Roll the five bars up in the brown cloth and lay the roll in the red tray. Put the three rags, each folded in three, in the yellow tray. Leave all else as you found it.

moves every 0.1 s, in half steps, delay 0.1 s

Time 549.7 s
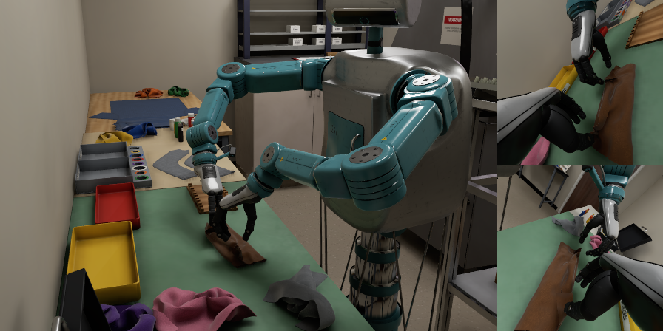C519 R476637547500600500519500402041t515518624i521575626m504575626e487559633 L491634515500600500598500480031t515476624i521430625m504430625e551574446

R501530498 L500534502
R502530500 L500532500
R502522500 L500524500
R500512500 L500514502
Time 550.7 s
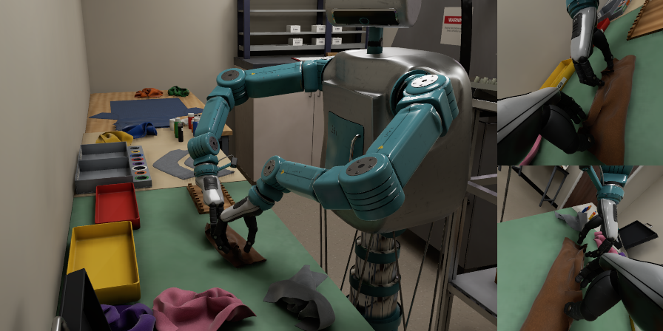C519 R477644546500600500519500402042t515518624i521575626m504575626e487563630 L491642515500600500599500484032t515477624i521429625m504430625e551579449

R499500504t501512498i500492499m500496499 Lt500498500i500502500m500502500
R499500504t501516497i499489498m500494499 Lt500499500i500501500m500501500
R499500504t501513497 Lt500495499i500504499m500503499
Rt501510498i500493499m500494499 Lt500496500i500504500m500504500
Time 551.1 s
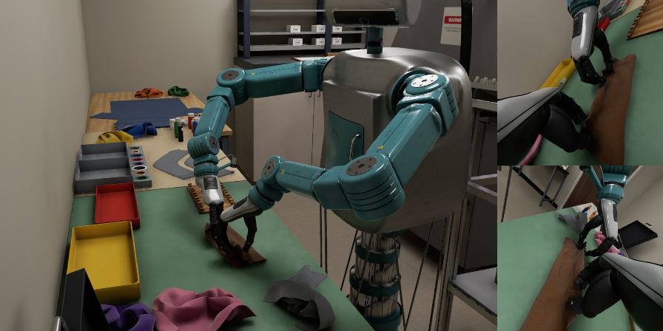C519 R477644547500600500518500402020t516532622i521565624m504569624e487563631 L491642515500600500599500484027t515474624i521432625m504432625e551579449

R499500504t500506499i500495499m500495499 Lt500498500i500502500m500501500
R499500504t500504499i500496499m500496499 Lt500494499i500504499m500502500
R499500504t500504499i500496499m500496499 Lt501488497i500508498m500504499
R499500504i500497500m500497500 Lt501486496i500509497m500505498
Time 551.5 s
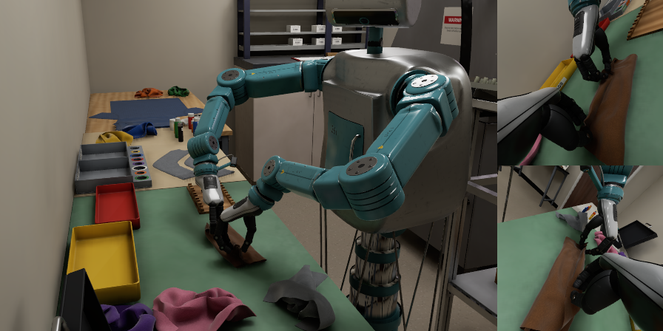C519 R476644548500600500519500402007t516540621i521559623m504564623e488563632 L491642515500600500599500484017t515468623i521437625m504435625e551579449

R499500504t499493504i501503503m500499502 Lm500505499
Ri500503503m500499502 Lt500494498i500504499
R500500502t499495503i500501502m500498501 Lm500502500
R500498502t500499501i500499500m500500501 Lt500496499i499504500m500502500
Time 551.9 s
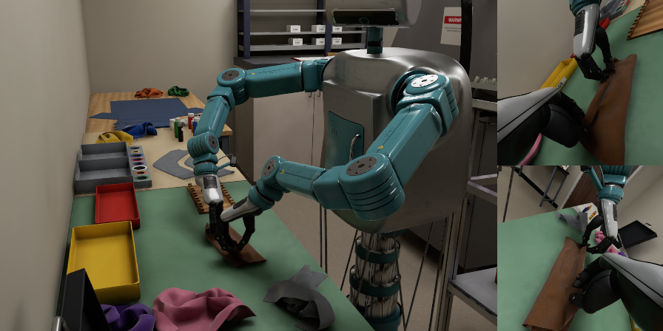C519 R476644548500600500519500402012t515534624i521561625m504562625e488563632 L491642515500600500599500484002t516459621i521443623m504440624e551579449

R499498502t500507498i500495498m500498499 Lt500495499i499505499m500502500
R499500502t500502500i500497500m500498500 Lm500502500
R499500502t500503500i500497500m500495500 Lt501493498i500506498m500502499
Ri500498501 Lm500502500
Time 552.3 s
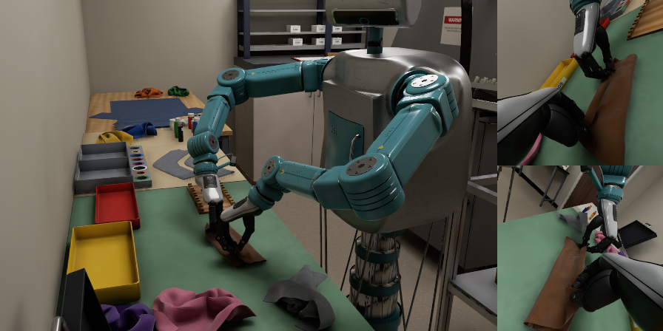C519 R476643549500600500518500402006t515538624i521557625m504559625e488563633 L491642515500600500599500484001t516459622i520444624m504442624e551579449

R500498502t500503500i500496500m500495500
Rt500503500i500495500m500495500 Li500507498
Rt500503501i500495500m500495500 Lm500502499
Rt500504500i500495499m500495500 Lt501492497
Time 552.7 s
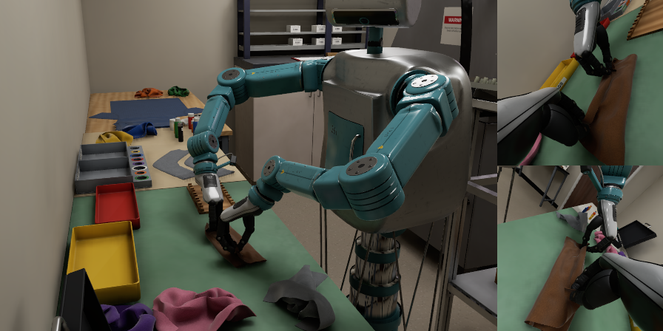C519 R476643549500600500518500402000t515539624i521553626m504554626e488563633 L491642515500600500599500484000t516459622i521444624m504444624e551579449

Rt500506500i500494499m500494500 Li499507498
Rt500508499i500494498m500494499 Lm500501500
Rt500509497m500497498
Rt501516494i499490496m500495496
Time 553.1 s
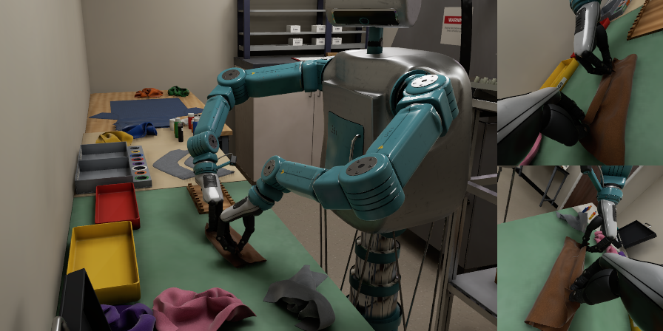C519 R476643549500600500518500402000t515539626i522552626m504550627e488563633 L491642515500600500599500484000t516459622i521444624m504444623e551579449

Rt501521492i498486495m501493496 Lt501491497i500508497m500502499
hold
hold
Lm500501500
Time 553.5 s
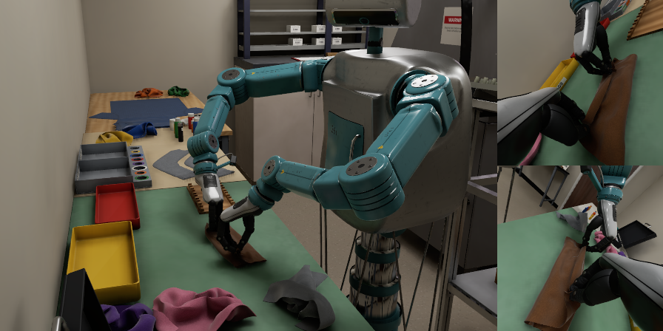C519 R476643549500600500518500402000t515540625i523550626m505549626e488563633 L491642515500600500599500484000t516459622i521444624m504446623e551579449

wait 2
R497500503496500499500 L500502498500500498500
R491498504494500499500 L497502497499500494500t501490497
R483498508487500497500 L492500492497500488500
R474498512478500495500 L491502488498500482500
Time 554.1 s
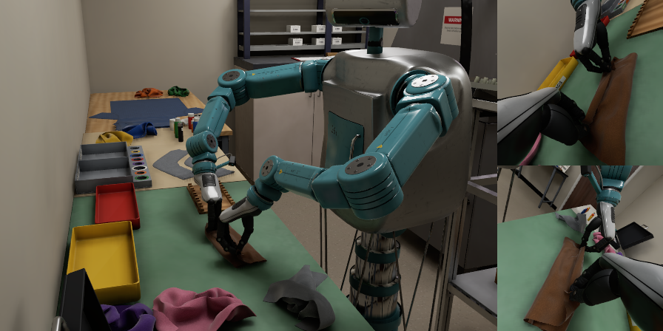C519 R475643550500600497519497402000t515540625i523550626m505549626e488564635 L491642515503600499599497484000t516458622i521444624m504446623e551579449

R469500516472496494500 L488504484496500476500i499509497m500501500
R467502518472492494500 L486506483496500474500
R467508516472488494500 L486508483496500474500i499510497
R468514514474486494500 L488510482496500474500t501492497
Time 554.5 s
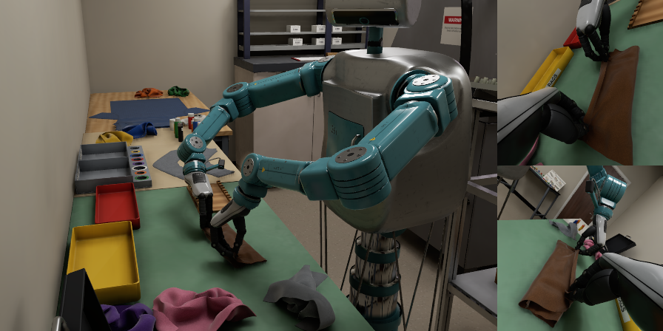C519 R469642551506597477522476405000t516541625i523552626m505550626e492575641 L489643512520598497597480484000t516456622i521443625m504447623e546575451

R470518513476484495500t501519493 L489512482494500477500t501492497
R473516515480486494500 L491512481495500481500i499512496m500502500
R480512513487490497500 L496510482497498486500
R488506509494494499500 L499508486496498493500i499514495
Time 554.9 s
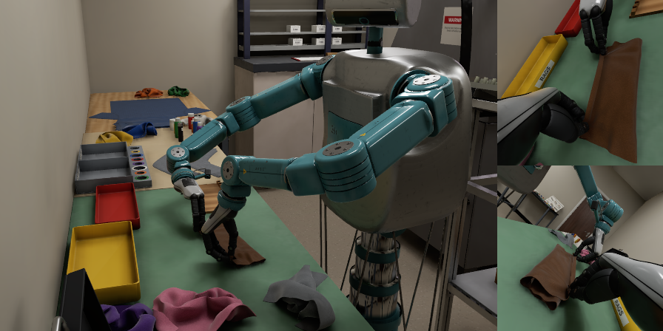C519 R464645552514591461530459414000t517544625i523555627m505550626e495586636 L487645510535594495592465484000t518454622i522440626m504447624e541574456

R494504508 Lt498493497
L502504493498500499500
hold
hold
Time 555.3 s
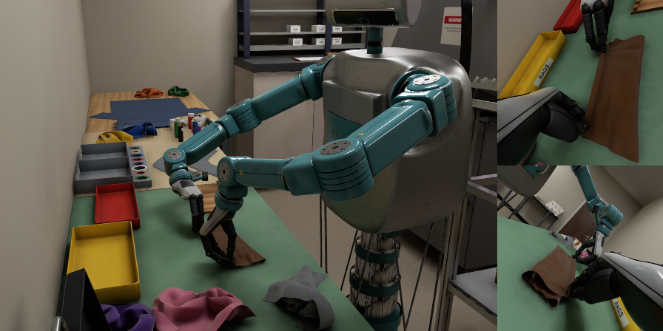C519 R464646552515590459532457416000t517544625i523555627m505550626e496587634 L486645510537593494591463485000t519454621i523440626m504448624e540574457

hold
hold
hold
hold
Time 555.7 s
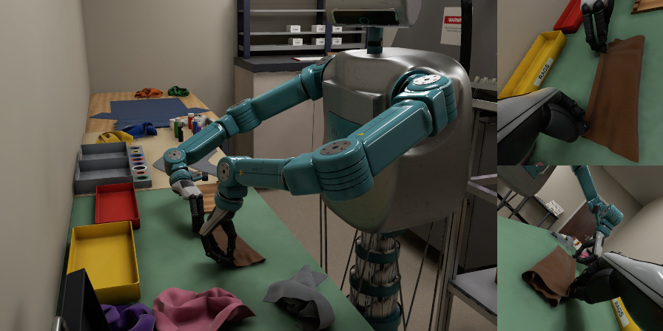C519 R464646552515590460532457416000t517544625i523555627m505550626e496587634 L486645510537593494591463485000t519454621i523440626m504448624e540574457

hold
hold
hold
hold
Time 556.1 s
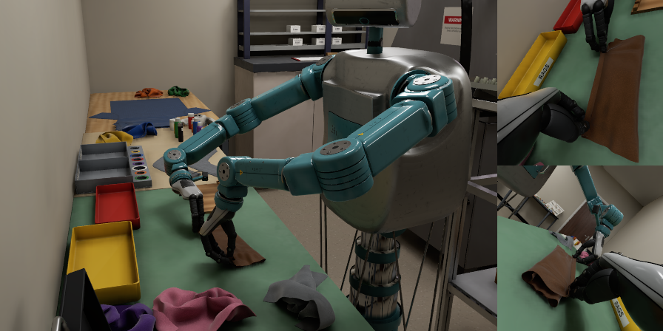C519 R464646552515590460532457416000t517544625i523555627m505550626e496587634 L486645510537593494591463485000t519454621i523440626m504448624e540574457

hold
hold
hold
hold
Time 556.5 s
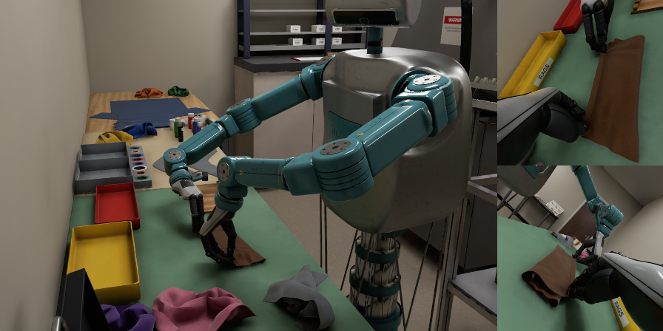C519 R464646552515590460532457416000t517544625i523555627m505550626e496587634 L486645510537593494591463485000t519454621i523440626m504448624e540574457

hold
hold
hold
hold
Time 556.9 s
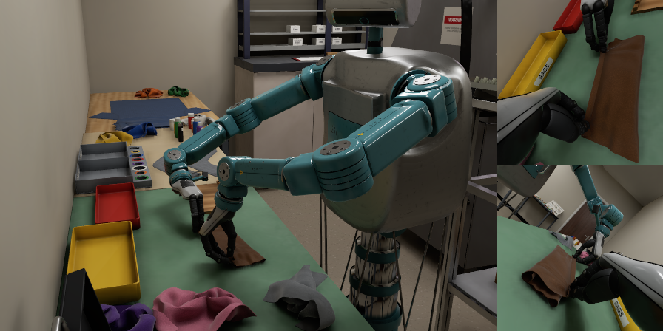C519 R464646552515590460532457416000t517544625i523555627m505550626e496587634 L486645510537593494591463485000t519454621i523440626m504448624e540574457

hold
hold
hold
hold
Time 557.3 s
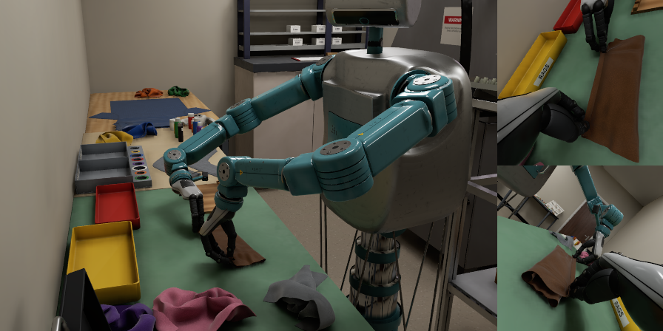C519 R464646552515590460532457416000t517544625i523555627m505550626e496587634 L486645510537593494591463485000t519454621i523440626m504448624e540574457

hold
hold
hold
hold
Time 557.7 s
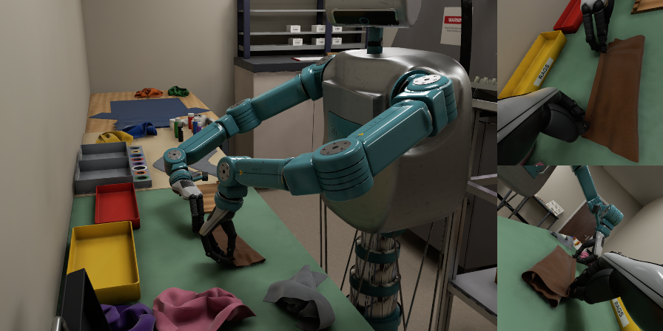C519 R464646552515590460532457416000t517544625i523555627m505550626e496587634 L486645510537593494591463485000t519454621i523440626m504448624e540574457

hold
hold
hold
hold
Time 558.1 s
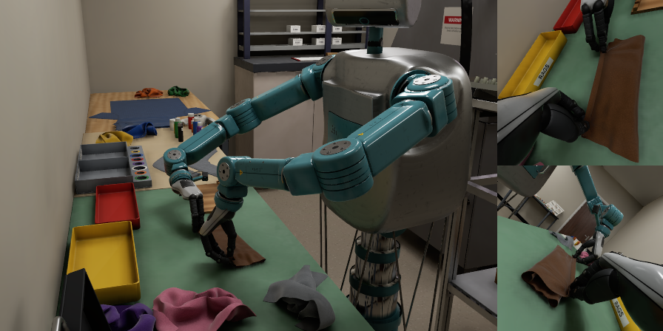C519 R464646552515590460532457416000t517544625i523555627m505550626e496587634 L486645510537593494591463485000t519454621i523440626m504448624e540574457

hold
hold
hold
hold
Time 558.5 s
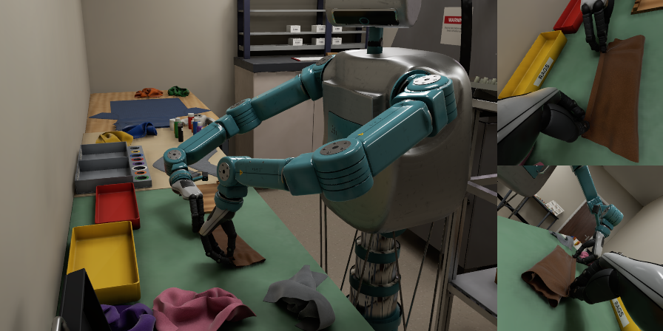C519 R464646552515590460532457416000t517544625i523555627m505550626e496587634 L486645510537593494591463485000t519454621i523440626m504448624e540574457

hold
hold
hold
hold
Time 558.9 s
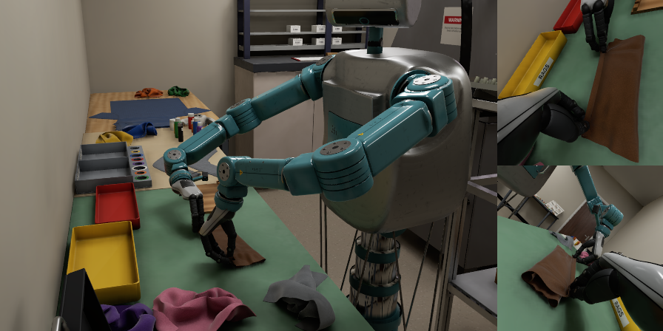C519 R464646552515590460532457416000t517544625i523555627m505550626e496587634 L486645510537593494591463485000t519454621i523440626m504448624e540574457

hold
hold
hold
hold
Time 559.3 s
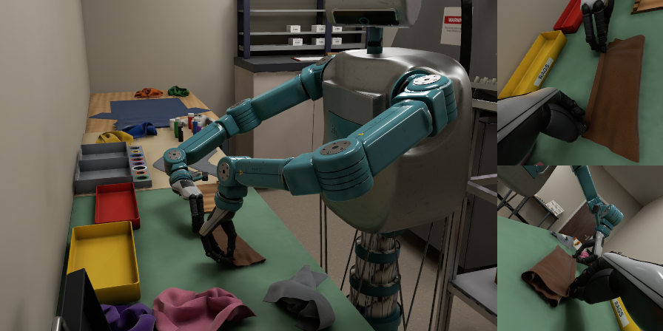C519 R464646552515590460532457416000t517544625i523555627m505550626e496587634 L486645510537593494591463485000t519454621i523440626m504448624e540574457

hold
hold
hold
hold
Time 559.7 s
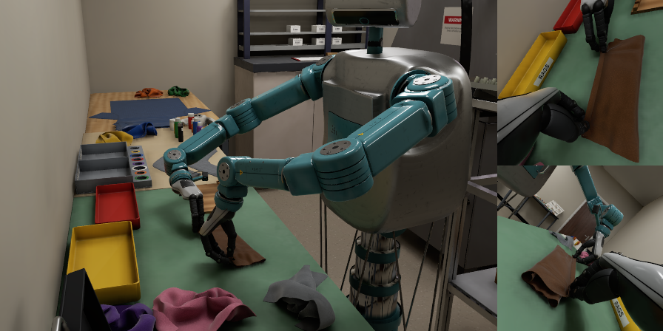C519 R464646552515590460532457416000t517544625i523555627m505550626e496587634 L486645510537593494591463485000t519454621i523440626m504448624e540574457

hold
hold
hold
hold
